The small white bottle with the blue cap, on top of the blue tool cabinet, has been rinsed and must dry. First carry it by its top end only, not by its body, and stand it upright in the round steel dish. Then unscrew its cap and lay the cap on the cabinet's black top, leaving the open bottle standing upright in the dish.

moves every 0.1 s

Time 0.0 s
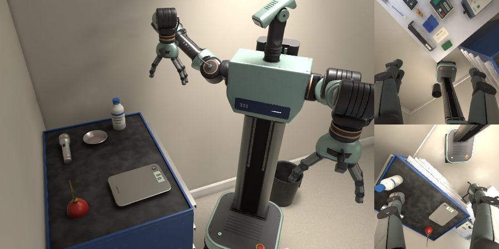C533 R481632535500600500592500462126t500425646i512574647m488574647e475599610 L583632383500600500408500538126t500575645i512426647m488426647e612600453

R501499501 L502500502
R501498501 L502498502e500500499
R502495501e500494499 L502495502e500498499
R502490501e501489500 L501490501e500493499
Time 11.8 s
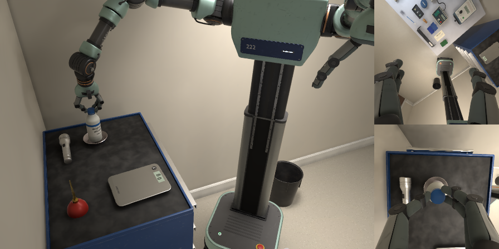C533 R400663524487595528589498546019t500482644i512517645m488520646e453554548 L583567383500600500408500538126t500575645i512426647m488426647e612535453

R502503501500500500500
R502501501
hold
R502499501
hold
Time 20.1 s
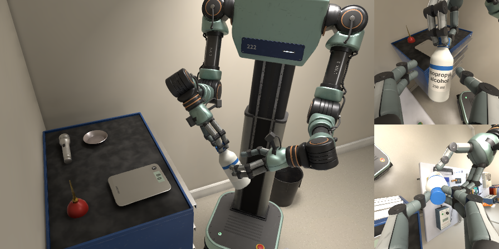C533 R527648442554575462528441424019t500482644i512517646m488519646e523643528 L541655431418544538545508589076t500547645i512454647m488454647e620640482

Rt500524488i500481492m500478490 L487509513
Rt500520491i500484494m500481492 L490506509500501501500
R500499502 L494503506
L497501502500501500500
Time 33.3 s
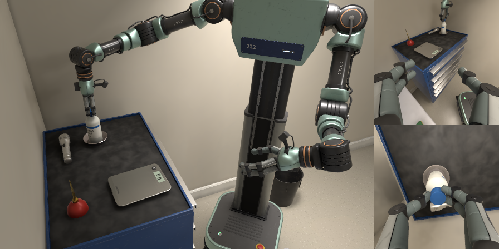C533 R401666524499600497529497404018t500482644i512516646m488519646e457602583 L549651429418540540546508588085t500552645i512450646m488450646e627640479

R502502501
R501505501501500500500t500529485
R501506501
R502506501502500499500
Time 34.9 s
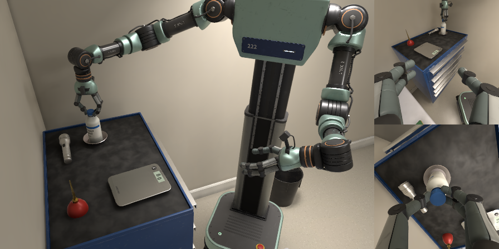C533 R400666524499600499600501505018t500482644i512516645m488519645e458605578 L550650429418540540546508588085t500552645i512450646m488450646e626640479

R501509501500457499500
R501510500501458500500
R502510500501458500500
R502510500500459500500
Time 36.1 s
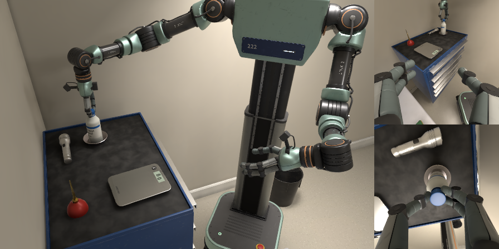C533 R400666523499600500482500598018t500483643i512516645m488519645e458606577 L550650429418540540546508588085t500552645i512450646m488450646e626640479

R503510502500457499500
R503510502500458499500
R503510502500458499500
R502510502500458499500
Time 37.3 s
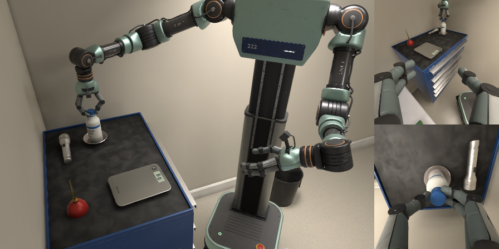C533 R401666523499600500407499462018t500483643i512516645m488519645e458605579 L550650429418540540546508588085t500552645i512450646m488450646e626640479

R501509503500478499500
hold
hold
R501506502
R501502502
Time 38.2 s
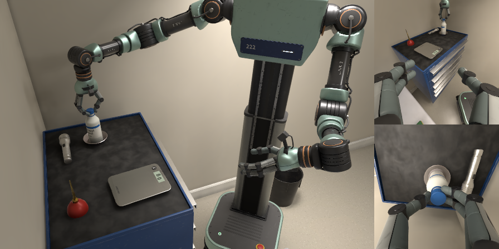C533 R401665524500600500417500445018t500483643i512516645m488520645e457603581 L549651429418541540546508588085t500552645i512450646m488450646e626640479

R503484502t500521490i500483493m500480493
R503483501t500520492i500484494m500481494
R502488501t500520491
Rm500481493
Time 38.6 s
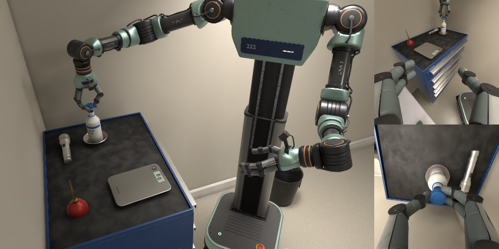C533 R401658524499600500417500445019t500482644i512517645m488519646e456600582 L549650429418540540546508588085t500552645i512450646m488450646e627640479

hold
hold
hold
hold
R503498501
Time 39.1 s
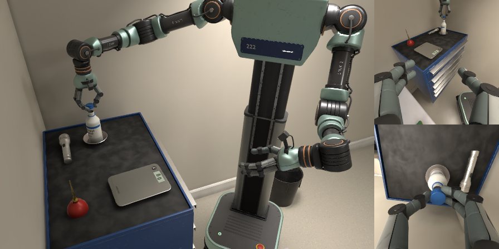C533 R401659524500600500417500445019t500482644i512516645m488519646e456600582 L549650429418540540546508588085t500552645i512450646m488450646e627640479

R503498501
hold
hold
R505497492499502500500
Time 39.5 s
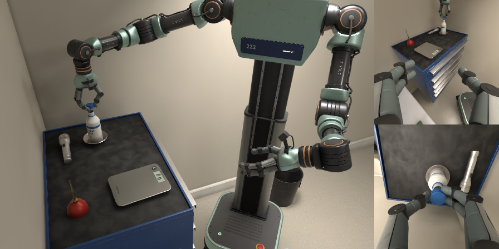C533 R401658524500600500417500445019t500482644i512516645m488519646e456599582 L549651429418540540546508588085t500552645i512450646m488450646e627640479

R509495481499505499500
R515497466498510499500
R518501456498514500500 L502500500
R516511459499517501500
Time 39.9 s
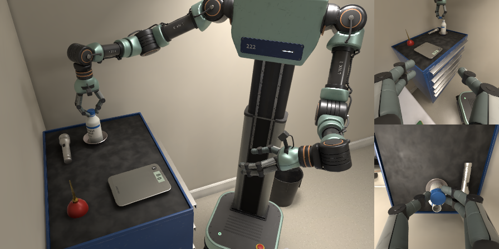C533 R407659509500600497409499458019t500482644i512517645m488519646e458608572 L549651429418540540546508588085t500552645i512450646m488450646e627640479

R511520468500519500500
R506527479500520500500
R504530485500519500500
R503533487501519500500
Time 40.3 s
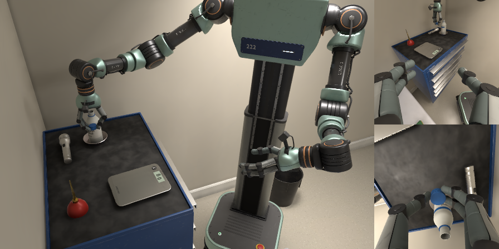C533 R409670500501600498401500485019t500482644i512517645m488519646e463617560 L549651429418540540546508588085t500552645i512450646m488450646e627640479

R503536486501519500500
R506541482501518500500
R508544480501514501500t500524489i500482493m500478491
R509541483501510501500t500527486i500479491m500476489
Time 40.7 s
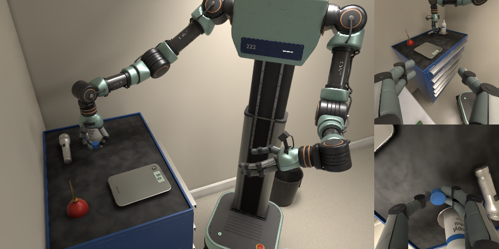C533 R411688492501600500400501508018t500482644i512517645m488519646e469621547 L549651429418540540546508588085t500552645i512450646m488450646e627640479

R507534489500506501500t500530484i500477490m500474488
R505524494
R505517497t500527486i500479491m500475489
R504510498t500522490i500484494m500480492
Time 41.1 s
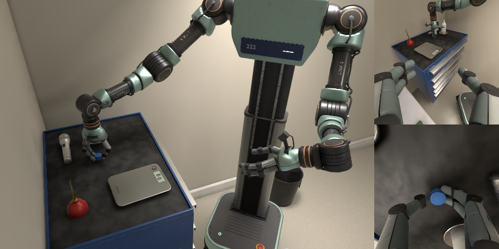C533 R412698489500600500401500512018t500483644i512516645m488519646e472622540 L549651429418540540546508588085t500552645i512450646m488450646e627640479

R503506499t500520491i500485494m500481493
hold
hold
hold
hold
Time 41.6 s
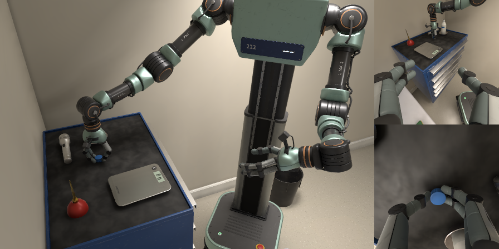C533 R412700489500600500401500512019t500482644i512517646m488519646e472622539 L549651429418540540546508588085t500552645i512450646m488450646e627640479

hold
hold
R501498501
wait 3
R501499501t500511496i500492497m500490496
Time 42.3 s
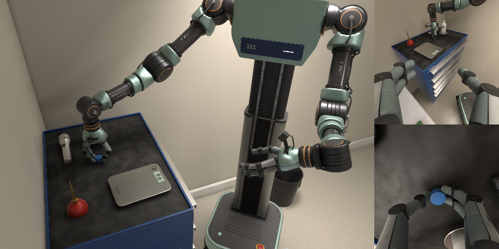C533 R412700489500600500401500512019t500482644i512517646m488519646e472622539 L549651429418540540546508588085t500552645i512450646m488450646e627640479

Rt500501500i500499500m500499500
Rt500499500i500501500m500501500
R502498501t500498499i500503500m500503500
R502496501t500497499i500504500m500504500
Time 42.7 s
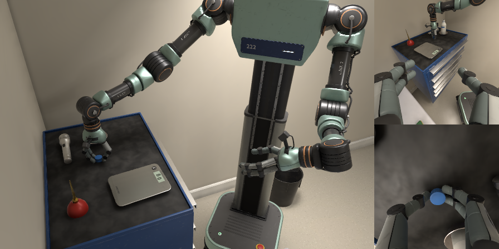C533 R412700489500600500401500512024t500479644i512519646m488522646e472621538 L549651429418540540546508588085t500552645i512450646m488450646e627640479

R502493501t500492500i500510500m500508500
R502485501t500488501i500514500m500512500
R502477501i500511500m500509500
R502467502t500494501m500505500
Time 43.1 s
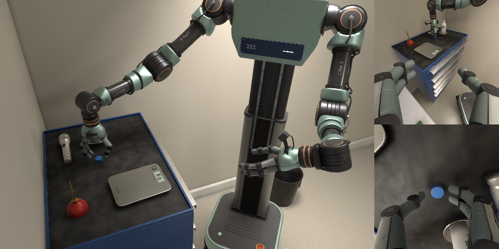C533 R412693489500600500401500512047t500468645i512532646m488533646e471622541 L549651429418540540546508588085t500552645i512450646m488450646e627640479

R502460502
R501456501
R501459501t500499500
R501467501
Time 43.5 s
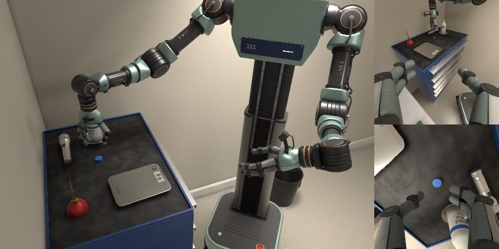C533 R412677489500600500401500512049t500466645i512533646m488533646e469621546 L549651429418540540546508588085t500552645i512450646m488450646e627640479

R502476501
R502486501
hold
hold
hold
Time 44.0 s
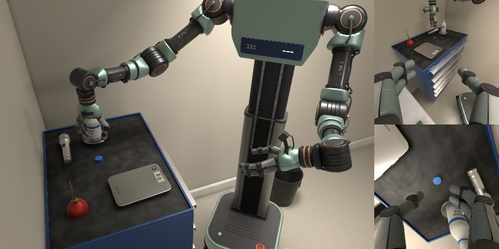C533 R412672489500600500401500512050t500466645i512533646m488533646e467619547 L549651429418540540546508588085t500552645i512450646m488450646e627640479

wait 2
R502499500
hold
R502499500
hold
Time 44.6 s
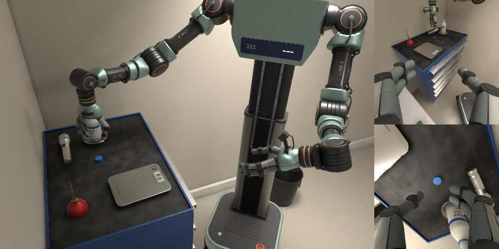C533 R412672489500600500401500512050t500466645i512533646m488533646e467620547 L549651429418540540546508588085t500552645i512450646m488450646e627640479

hold
hold
hold
hold
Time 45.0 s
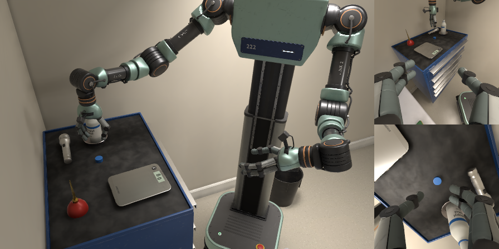C533 R412672489500600500401500512050t500466645i512533646m488533646e467620547 L549651429418540540546508588085t500552645i512450646m488450646e627640479

hold
hold
hold
hold
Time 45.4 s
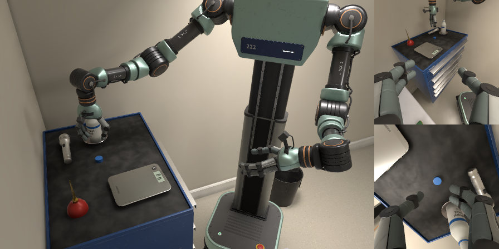C533 R412672489500600500401500512050t500466645i512533646m488533646e467620547 L549651429418540540546508588085t500552645i512450646m488450646e627640479

done
